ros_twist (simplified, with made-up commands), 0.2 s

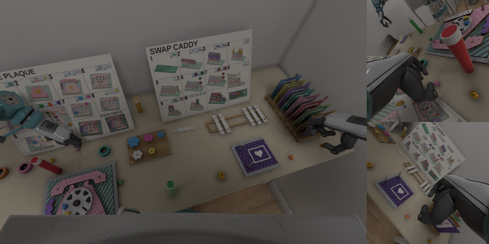R 339 -391 953, 0 1 -100, 87 50 0, 16, tips 17 25 107, 17 68 108, 6 44 74. L 386 415 818, 0 -1 -100, 20 98 -1, 14, tips 17 -27 106, 17 -67 108, 7 -43 74. Base. Head 0 57. Camera 125 0 1388, 54 0 -84, 0 -100 0

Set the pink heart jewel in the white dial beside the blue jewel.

right_twist: {linear: {x: 0.000, y: 0.000, z: 0.000}, angular: {x: 0.00, y: 0.00, z: 0.00}}
right_gripper: {position: 0.016}
right_thumb: {thumb_x: 0.000, thumb_y: 0.000, thumb_z: 0.000}
right_index: {index_x: 0.000, index_y: 0.000, index_z: 0.000}
right_middle: {middle_x: 0.000, middle_y: 0.000, middle_z: 0.000}
left_twist: {linear: {x: 0.000, y: 0.000, z: -0.021}, angular: {x: 0.00, y: 0.00, z: -0.04}}
left_gripper: {position: 0.013}
left_thumb: {thumb_x: 0.000, thumb_y: 0.000, thumb_z: 0.000}
left_index: {index_x: 0.000, index_y: 0.000, index_z: 0.000}
left_middle: {middle_x: 0.000, middle_y: 0.000, middle_z: 0.000}
cmd_vel: {linear: {x: 0.000, y: 0.000}, angular: {z: 0.00}}
head: {pan: 0.00, tilt: 0.00}
